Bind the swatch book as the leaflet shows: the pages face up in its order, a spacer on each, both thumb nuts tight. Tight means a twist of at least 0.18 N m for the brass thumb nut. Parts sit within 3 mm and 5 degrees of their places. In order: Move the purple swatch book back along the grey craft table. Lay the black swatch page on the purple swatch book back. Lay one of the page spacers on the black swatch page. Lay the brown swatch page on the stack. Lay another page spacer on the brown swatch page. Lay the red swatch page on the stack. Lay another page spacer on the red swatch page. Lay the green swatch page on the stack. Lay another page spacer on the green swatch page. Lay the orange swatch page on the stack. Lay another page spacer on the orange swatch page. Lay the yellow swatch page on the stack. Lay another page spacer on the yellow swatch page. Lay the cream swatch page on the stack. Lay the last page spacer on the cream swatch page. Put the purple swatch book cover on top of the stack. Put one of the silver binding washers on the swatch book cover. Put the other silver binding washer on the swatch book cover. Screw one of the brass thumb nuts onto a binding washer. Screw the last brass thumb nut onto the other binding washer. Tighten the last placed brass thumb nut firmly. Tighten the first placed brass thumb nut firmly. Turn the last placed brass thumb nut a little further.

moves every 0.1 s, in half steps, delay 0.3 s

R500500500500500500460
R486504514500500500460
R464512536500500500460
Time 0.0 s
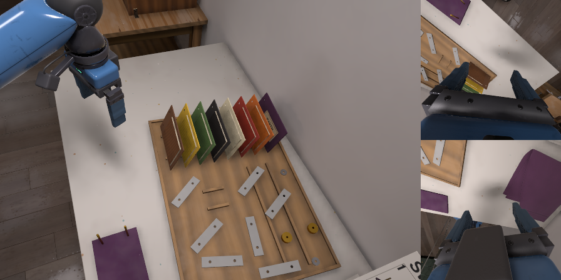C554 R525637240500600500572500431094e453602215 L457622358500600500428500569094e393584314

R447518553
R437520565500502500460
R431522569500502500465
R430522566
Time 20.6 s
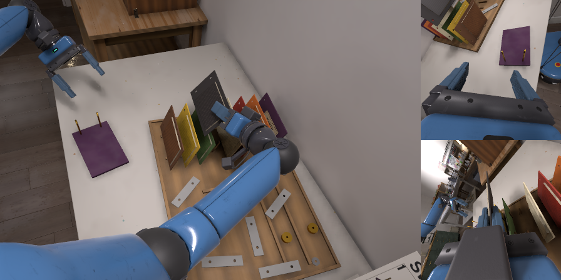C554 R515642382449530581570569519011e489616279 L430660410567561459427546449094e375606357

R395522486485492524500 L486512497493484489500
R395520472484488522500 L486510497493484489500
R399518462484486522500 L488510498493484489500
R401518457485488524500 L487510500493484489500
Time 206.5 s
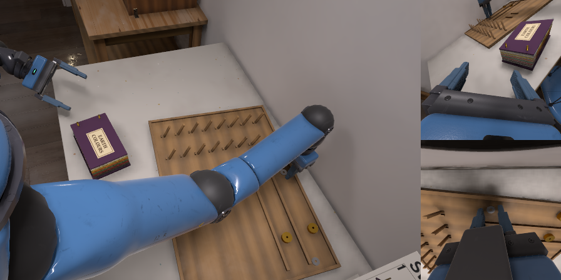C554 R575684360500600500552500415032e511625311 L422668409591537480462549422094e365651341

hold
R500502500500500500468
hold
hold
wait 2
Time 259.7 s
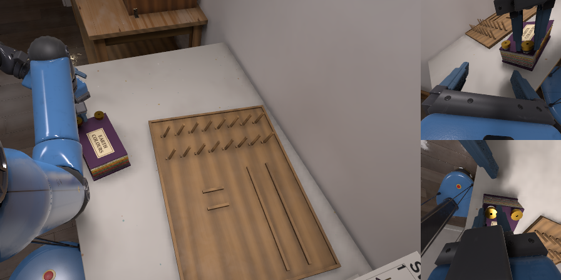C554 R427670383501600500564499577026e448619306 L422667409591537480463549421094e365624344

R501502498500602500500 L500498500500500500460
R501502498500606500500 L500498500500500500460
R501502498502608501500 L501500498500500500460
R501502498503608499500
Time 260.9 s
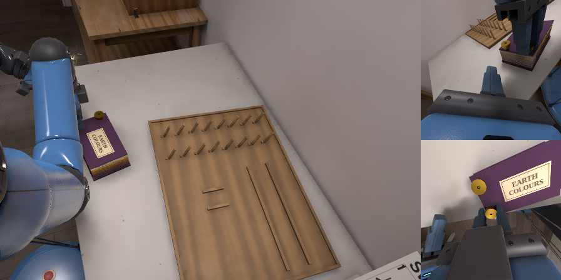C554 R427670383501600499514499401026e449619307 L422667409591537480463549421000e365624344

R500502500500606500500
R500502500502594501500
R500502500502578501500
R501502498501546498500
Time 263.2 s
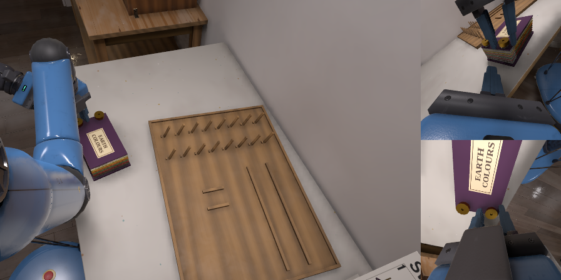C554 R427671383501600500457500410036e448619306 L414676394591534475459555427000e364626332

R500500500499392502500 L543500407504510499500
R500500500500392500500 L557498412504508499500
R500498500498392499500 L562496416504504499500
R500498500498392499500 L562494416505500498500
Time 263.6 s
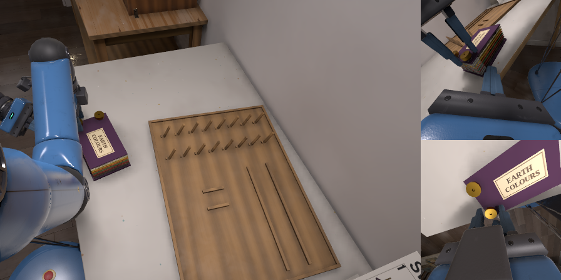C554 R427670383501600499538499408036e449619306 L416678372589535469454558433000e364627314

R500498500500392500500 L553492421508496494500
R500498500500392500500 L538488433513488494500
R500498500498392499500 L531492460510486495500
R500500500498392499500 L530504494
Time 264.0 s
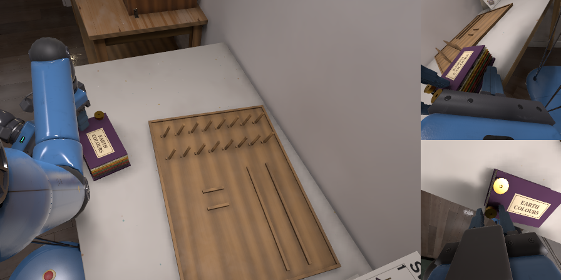C554 R427670383501600500594499466036e449619306 L429678353588536469453561437000e357624299

R500500500497392501500 L528510512501498498500
R499500502497392501500 L522510516
R501500503500392500500 L513506511
R500500500500392500500 L505502504
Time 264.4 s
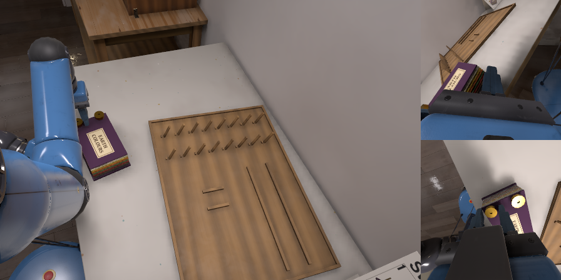C554 R427670382501600500588499547036e449619306 L436677346591535476458566438000e351622296

R499498497500392500500 L501500498
R499498497500392500500
R501500498498392499500
R500500500498392499500
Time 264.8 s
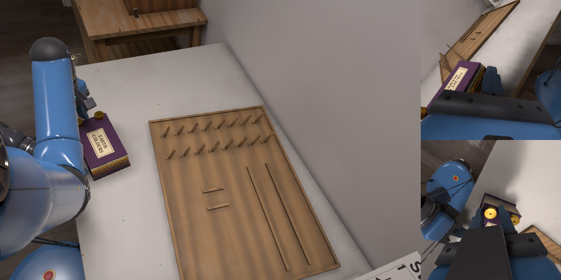C554 R427670383501600500524500597036e449619306 L439679348591535477459566438000e352623298

R499500502500400500500
R500500500500418500500
R501500498500444500500
R500500500500474500500
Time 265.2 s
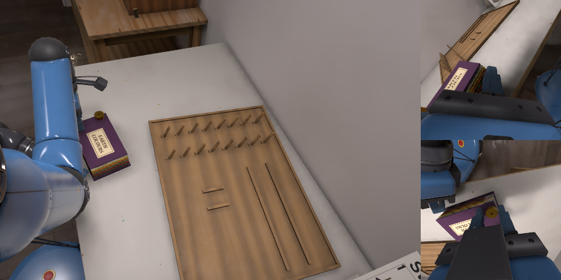C554 R427670383501600499445501584036e448619306 L439679348591535477459566438000e352623298

hold
R500498500
hold
hold
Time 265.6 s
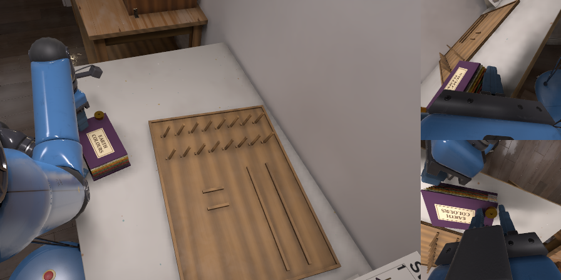C554 R427670383501600500420501560036e449619306 L439678348591535477459566438000e352623298

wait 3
L499500502
hold
hold
R500500500
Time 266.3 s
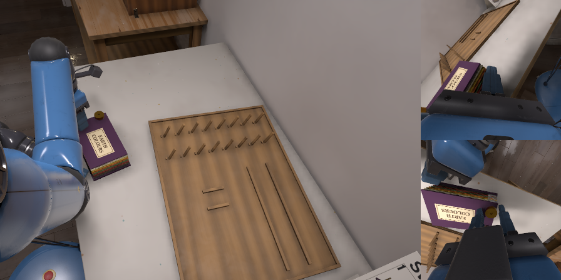C554 R427670383501600500420501560036e449619306 L439679348591535477459566438000e352623298

hold
R500500500500500500464
hold
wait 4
R500498500500506500500
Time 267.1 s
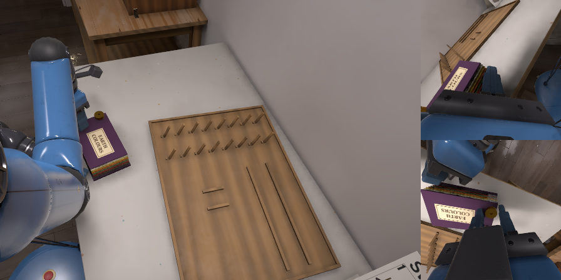C554 R427670383501600500420501560034e448619306 L439679348591535477459566438000e352623298

R500498500500530500500
R500498500500558500500
R500498500500582500500
R500498500500600500500
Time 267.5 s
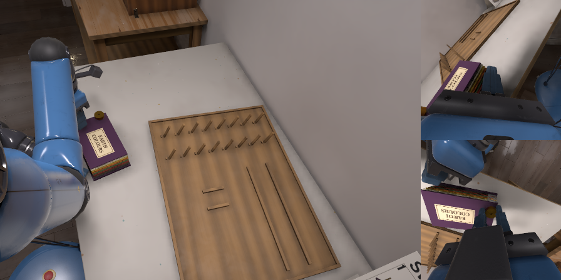C554 R427670383501600500421501562024e449619306 L439679348591535477459566438000e352623298

R500498500502608501500
R500498500503608499500
R500498500503608499500
R500498500502608501500
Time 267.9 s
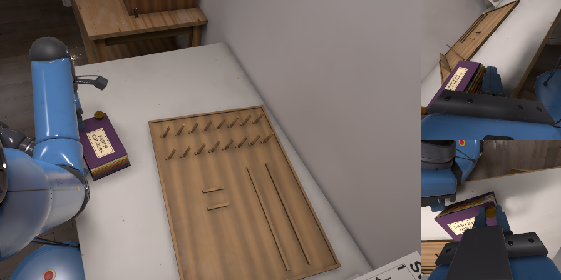C554 R427670383501600499480501598024e449619307 L439679348591535477459566438000e352623298

R500498500502608501500
R500498500503608499500
R500498500503608499500
R500498500503608499500
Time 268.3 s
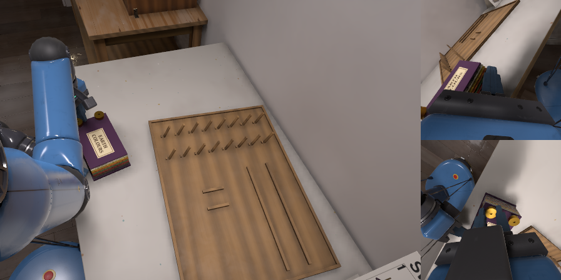C554 R427670383501600499559500581024e449619307 L439679348591535477459566438000e352623298

R500498500503608499500
R500498500501608498500
R500498500500608500500
R501498498503608499500
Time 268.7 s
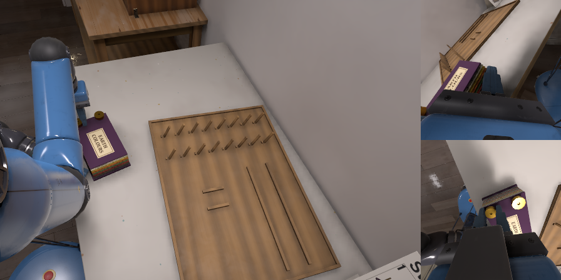C554 R427670383501600500599499511024e448619306 L439679348591535477459566438000e352623298

R500498500503610499500
R500498500500608500500
R500498500502608501500
R500498500503608499500
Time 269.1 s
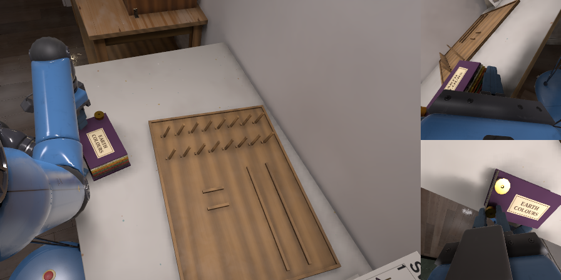C554 R427670383501600500575499434024e448619306 L439679348591535477459566438000e352623298

R500498500503608499500
R500498500502608501500
R500498500502608501500
R500498500503606499500
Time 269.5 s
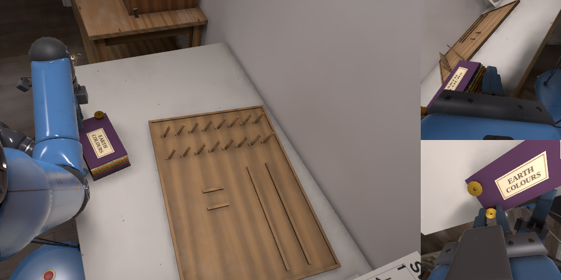C554 R427670383501600499511499401024e448619307 L439679348591535477459566438000e352623298

R500498500503592499500
R500498500503572499500
R500498500501540498500
hold
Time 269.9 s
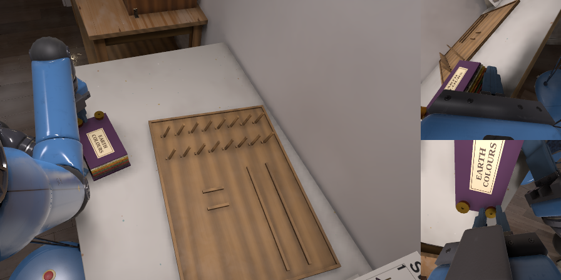C554 R427670383501600499435500424024e448619307 L439679348591535477459566438000e352623298

R501498498500502500500
hold
hold
R500498500500500500514
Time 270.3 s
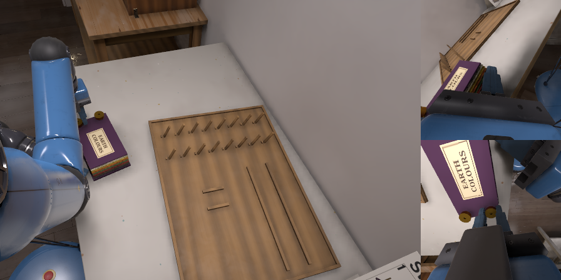C554 R427670383501600499413500451024e448619307 L439679348591535477459566438000e352623298

R500498500500500500511
hold
hold
R500500500500484500500
R500500500500458500500
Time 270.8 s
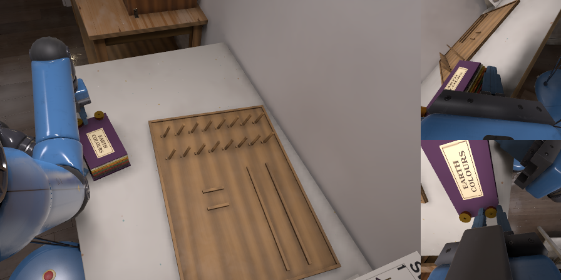C554 R427670383501600499413500451038e448619307 L439679348591535477459566438000e352623298

R501500498500432500500
R501500498500410500500
R500500500500396500500
R500500500498392499500
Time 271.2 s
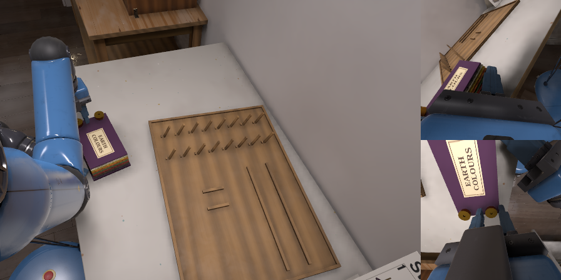C554 R427670383501600499426500433035e449619307 L439679348591535477459566438000e352623298

R500500500498392499500
R500500500499392502500
R500500500499392502500
R500500500498392499500
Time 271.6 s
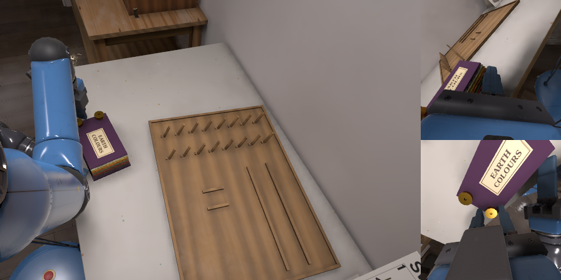C554 R427670383501600499496499400035e448619307 L439679348591535477459566438000e352623298

R500500500498392499500
R500498500500392500500
R500498500500392500500
R501500498498392499500
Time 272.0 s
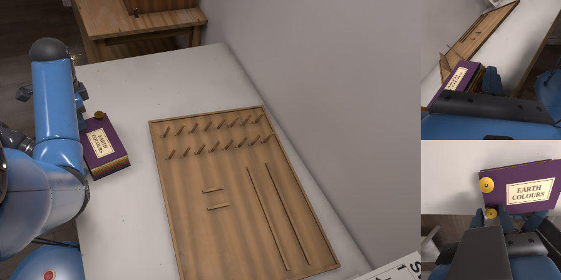C554 R427670383501600499571499430035e448619307 L439679348591535477459566438000e352623298

R501500498498392499500
R500500500498392499500
R500500500498392499500
R500500500499392502500
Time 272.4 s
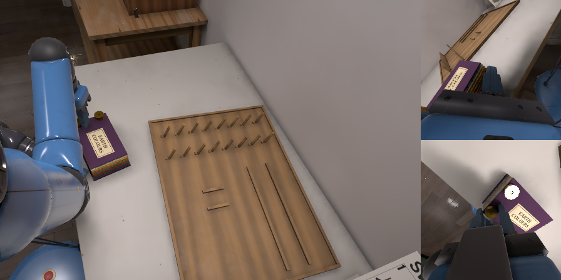C554 R427670383501600500600499506035e449619306 L439679348591535477459566438000e352623298

R500500500499392502500
R500500500500392500500
R498498499498392499500
R498498499498392499500
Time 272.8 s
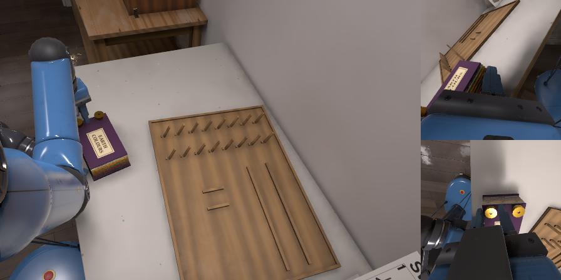C554 R427670383500600500563500578035e449619306 L439679348591535477459566438000e352623298

R500500500500392500500
R500500500500392500500
R500500500500392500500
R500500500498392499500
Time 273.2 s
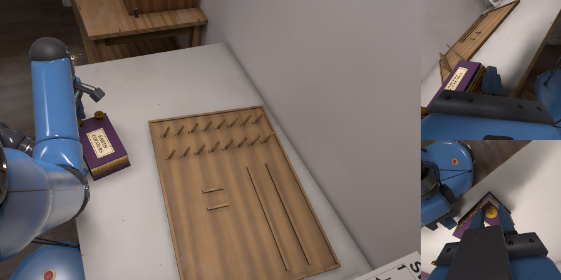C554 R427670383501600499495501600035e448619307 L439679348591535477459566438000e352623298

R500500500498402499500
R500498500499420502500
R500498500499446502500
R500500500500476500500
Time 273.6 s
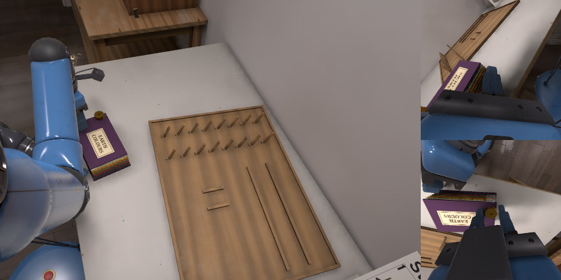C554 R427670383501600499417501556035e448619307 L439679348591535477459566438000e352623298

R500500500
hold
hold
R500500500500500500465
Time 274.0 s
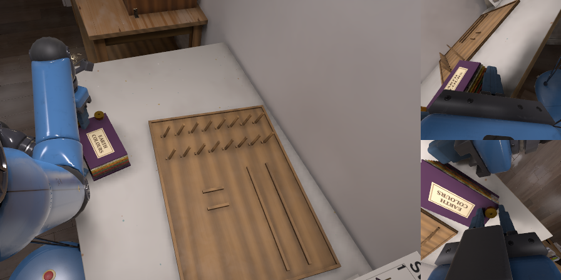C554 R427670383501600499403501526035e448619307 L439679348591535477459566438000e352623298

hold
hold
hold
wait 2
R500498500500520500500
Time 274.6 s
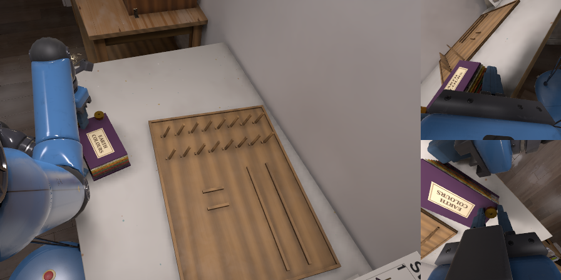C554 R427670383501600499403501526025e448619307 L439679348591535477459566438000e352623298

R500498500500556500500
R500498500500584500500
R500498500503600499500
R500498500503606499500
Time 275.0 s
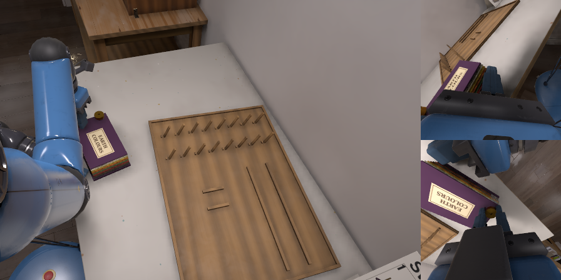C554 R427670383501600499407501538024e449619307 L439679348591535477459566438000e352623298

R500498500502608501500
R500498500502608501500
R500498500502608501500
R500498500503608499500
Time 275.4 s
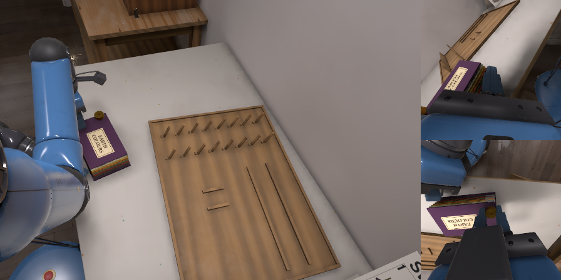C554 R427670383501600500450501587024e449619306 L439679348591535477459566438000e352623298

R500498500503610499500
R500498500502610501500
R500498500502608501500
R500498500503608499500
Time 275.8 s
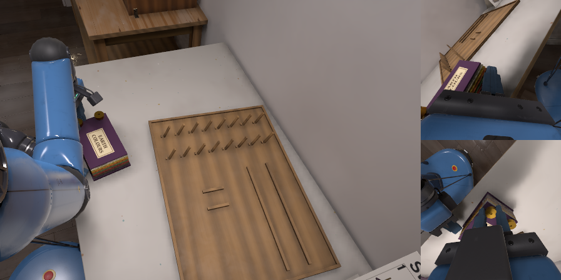C554 R427670383501600499541500591024e449619306 L439679348591535477459566438000e352623298

R500498500501608498500
R500498500501608498500
R500498500503608499500
R500498500503608499500
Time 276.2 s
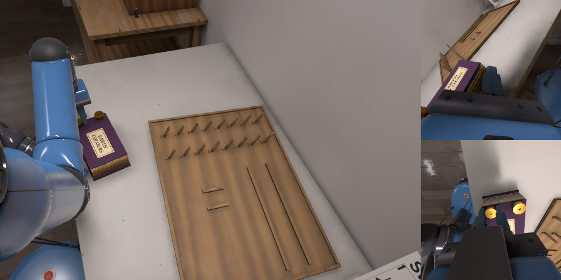C554 R427670383501600499591500541024e449619306 L439679348591535477459566438000e352623298

R500498500503608499500
R500498500501608498500
R500498500500608500500
R500498500502610501500
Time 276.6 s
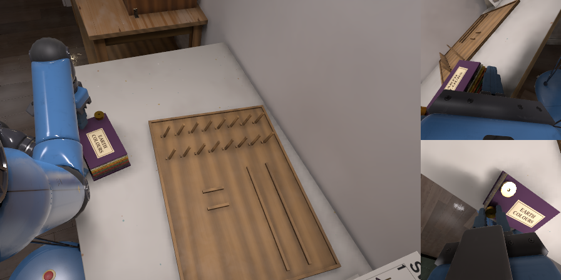C554 R427670383501600499587499451024e448619306 L439679348591535477459566438000e352623298

R500498500503610499500
R500498500503608499500
R500498500503608499500
R500498500503604499500
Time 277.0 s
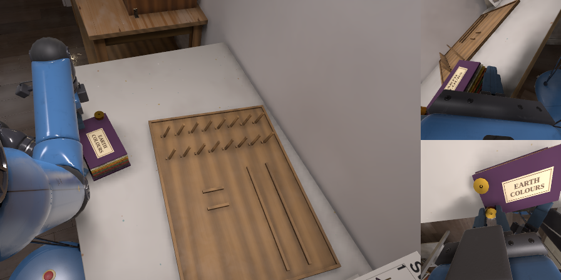C554 R427670383501600499521499402024e448619307 L439679348591535477459566438000e352623298

R500498500503594499500
R501498498502568501500
R501498498502532501500
hold
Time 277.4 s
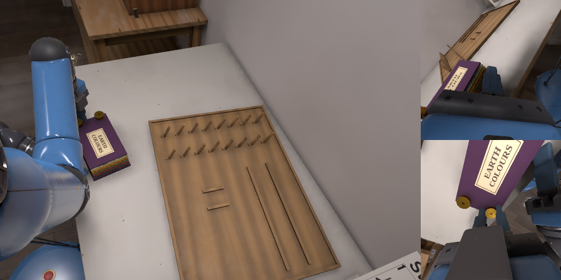C554 R427670383501600499445500417024e448619307 L439679348591535477459566438000e352623298

hold
R500498500501500498514
R500498500501500498511
hold
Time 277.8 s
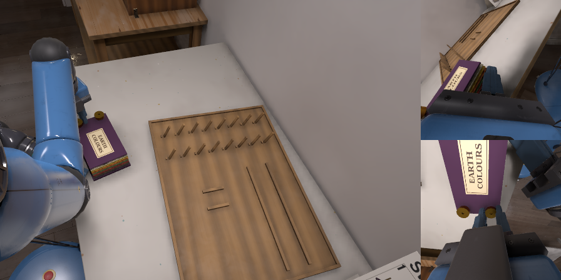C554 R427670383500600499427500431024e449619306 L439679348591535477459566438000e352623298

hold
R501500498500494500500
R501500498500472500500
R500500500500446500500
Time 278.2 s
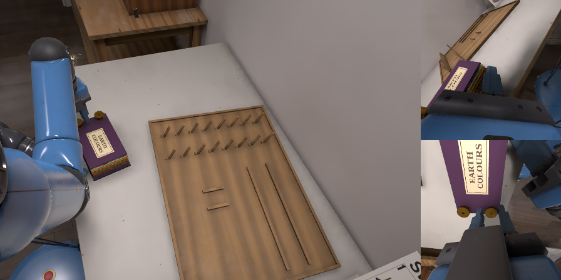C554 R427670383501600500427501431035e448619307 L439679348591535477459566438000e352623298

R500500500498420499500
R500500500498400499500
R500500500499394502500
R500500500499392502500
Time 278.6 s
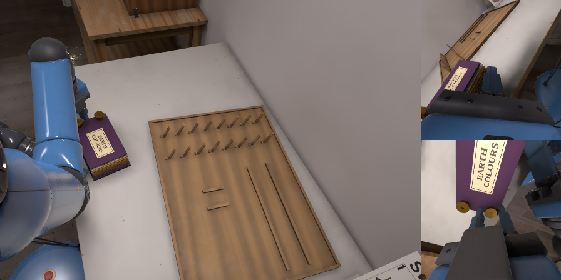C554 R427670383501600500451500413035e449619306 L439679348591535477459566438000e352623298

R500498500498392499500
R500498500498392499500
R500500500498392499500
R500500500500392500500
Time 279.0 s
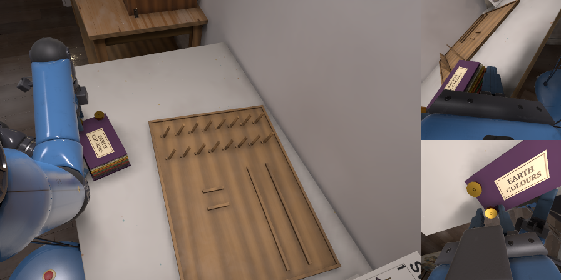C554 R427670383501600500530500405035e449619306 L439679348591535477459566438000e352623298

R500500500499392502500
R500500500497392501500
R500500500498392499500
R500500500500392500500
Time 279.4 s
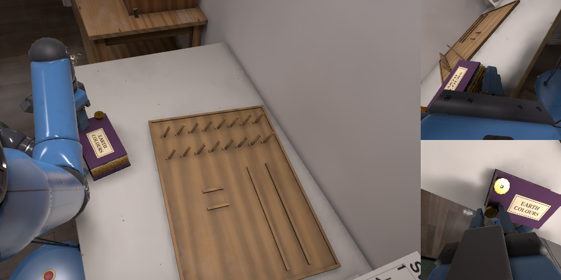C554 R427670383501600500595499468035e449619306 L439679348591535477459566438000e352623298

R500500500500392500500
R501498498500392500500
R501498498498392499500
R500500500498392499500
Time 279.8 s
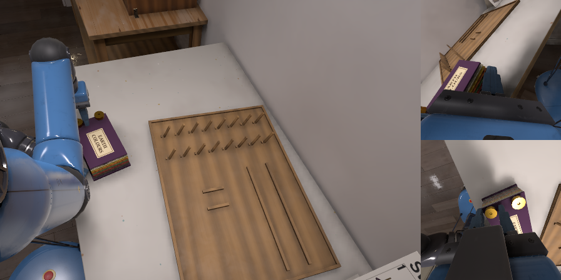C554 R427670383501600500587499549035e449619306 L439679348591535477459566438000e352623298

R500500500500392500500
R500500500500392500500
R500500500498392499500
R498500499498392499500
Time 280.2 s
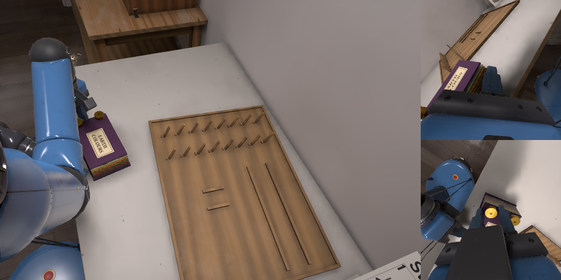C554 R427670383501600500523500597035e449619306 L439679348591535477459566438000e352623298

R498500499499392502500
R500500500499392502500
R502498501500392500500
R500498500500394500500
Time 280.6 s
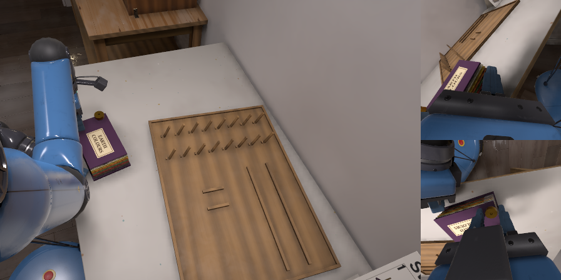C554 R427670383501600499443501582035e449619306 L439679348591535477459566438000e352623298

R500500500498410499500
R500500500498432499500
R500498500500462500500
hold
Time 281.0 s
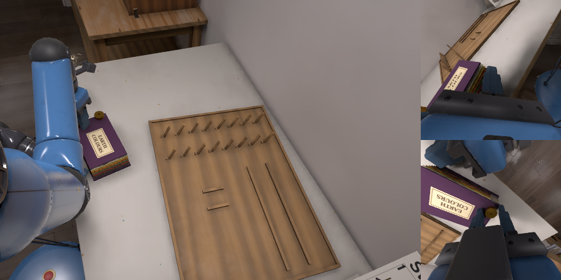C554 R427670383501600499403501526035e449619306 L439679348591535477459566438000e352623298

hold
R500500500500500500465
hold
hold
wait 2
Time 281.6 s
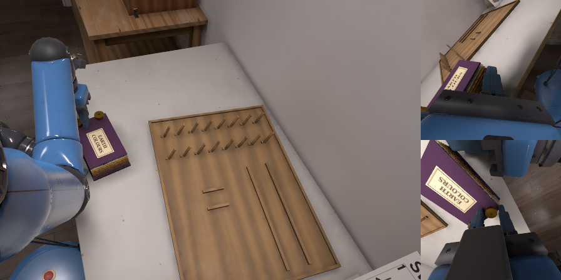C554 R427670383501600499400501502035e448619307 L439679348591535477459566438000e352623298

hold
R500500500500508500500
R500500500500542500500
R500500500502578501500
